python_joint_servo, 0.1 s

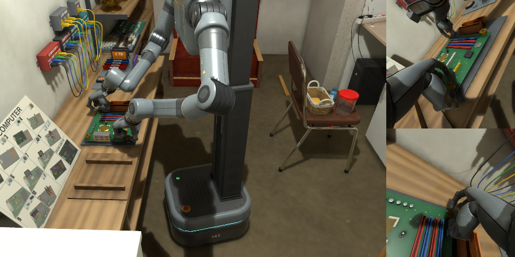R joints 18 20 -59 89 -11 -86 98, 503 -82 30, -1 -1 -100, 82 -57 0, 11, tips 11 28 107, 26 65 109, 6 45 63, -13 42 57. L joints 8 63 -63 118 14 -30 33, 394 151 30, 0 0 -100, -72 69 0, 16, tips 17 -24 107, 26 -69 109, 6 -44 75, -13 -40 67. Torso joints 763. Base. Camera 365 1248 872, -18 -78 -60, -97 23 0
right.servo_j([0.315, 0.352, -1.025, 1.561, -0.194, -1.498, 1.703])
right.gripper.move(0.011)
right.move_thumb(0.011, 0.028, 0.107)
right.move_index(0.026, 0.065, 0.109)
right.move_middle(0.006, 0.045, 0.063)
right.move_ring(-0.013, 0.042, 0.057)
left.servo_j([0.141, 1.103, -1.103, 2.052, 0.237, -0.520, 0.583])
left.gripper.move(0.016)
left.move_thumb(0.017, -0.024, 0.107)
left.move_index(0.026, -0.069, 0.109)
left.move_middle(0.006, -0.044, 0.075)
left.move_ring(-0.013, -0.040, 0.067)
torso.move(0.763)
base.move(0.000, 0.000, 0.000)

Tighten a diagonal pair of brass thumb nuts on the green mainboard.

right.servo_j([0.315, 0.353, -1.025, 1.561, -0.194, -1.496, 1.702])
right.gripper.move(0.017)
right.move_thumb(0.016, 0.024, 0.108)
right.move_index(0.026, 0.071, 0.109)
right.move_middle(0.006, 0.045, 0.069)
right.move_ring(-0.013, 0.041, 0.062)
left.move_thumb(0.017, -0.025, 0.107)
left.move_index(0.025, -0.068, 0.109)
left.move_middle(0.006, -0.044, 0.074)
left.move_ring(-0.013, -0.041, 0.066)
